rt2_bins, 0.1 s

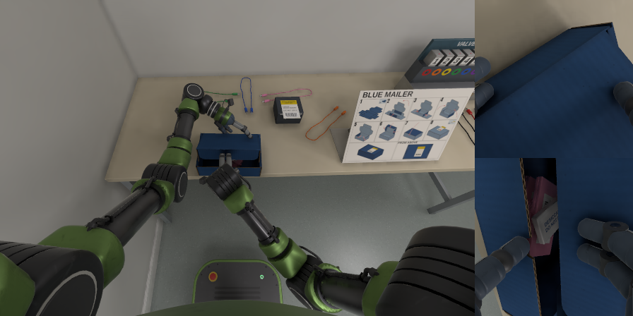R 491 42 903, 85 4 -52, 52 3 85, 40, tips 0 -29 145, 12 28 147, -12 27 146. L 645 -4 892, -2 -52 -86, -51 -73 45, 102, tips 0 60 145, 12 -59 147, -12 -59 147. Base. Head 0 58. Camera 102 0 1576, 53 0 -85, 0 -100 0

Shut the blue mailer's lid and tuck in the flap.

0 127 128 126 128 132 128 171 128 128 128 128 128 128 128 128 128 128 128 127 131 126 125 80 128 128 128 128 128 128 128 129 129 128 128 128 128 128
